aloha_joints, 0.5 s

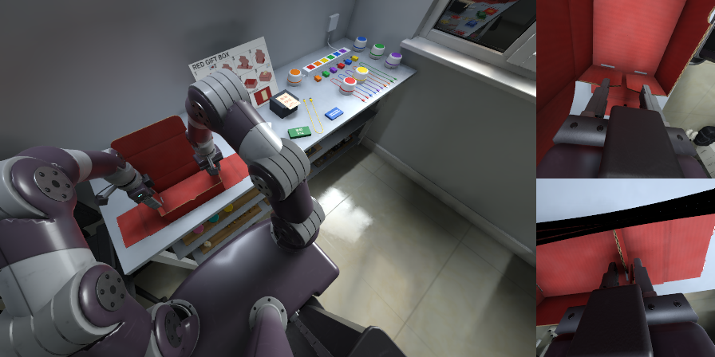R joints -8 26 25 97 -2 27 12, 465 -133 58, 9 0 -100, -3 -100 0, 30. L joints -11 28 21 90 0 43 -81, 470 110 90, -2 1 -100, -100 3 2, 54. Torso joints 630. Base. Camera -8 -43 710, 39 -32 -86, -63 -78 0
[-0.189, 0.484, 0.365, 1.567, -0.003, 0.742, -1.406, 0.57, -0.147, 0.452, 0.434, 1.687, -0.033, 0.477, 0.206, 0.32, 0.630, 0.000, 0.000, 0.000]

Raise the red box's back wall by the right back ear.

[-0.187, 0.505, 0.375, 1.563, 0.002, 0.731, -1.414, 0.60, -0.146, 0.461, 0.437, 1.682, -0.035, 0.469, 0.206, 0.00, 0.629, 0.000, 0.000, 0.000]
